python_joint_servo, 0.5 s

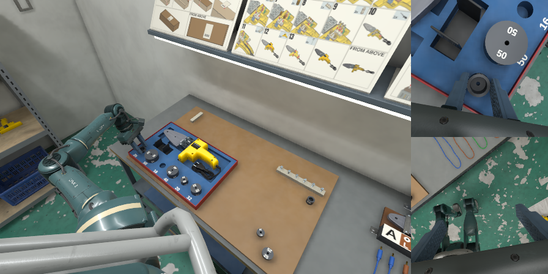R joints -16 135 41 96 -45 100 -147, 382 -292 1159, 0 0 -100, 0 -100 0, 110. L joints 99 119 -99 75 -74 89 -93, 166 679 853, 23 -26 -94, -74 -67 0, 34. Torso joints 310. Base. Camera 152 -43 1561, 30 64 -71, 89 -46 -4
right.servo_j([-0.278, 2.358, 0.718, 1.667, -0.779, 1.745, -2.571])
right.gripper.move(0.110)
left.servo_j([1.730, 2.084, -1.725, 1.306, -1.291, 1.550, -1.618])
left.gripper.move(0.034)
torso.move(0.310)
base.move(0.000, 0.000, 0.000)

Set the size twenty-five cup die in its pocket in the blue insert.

left.gripper.move(0.049)
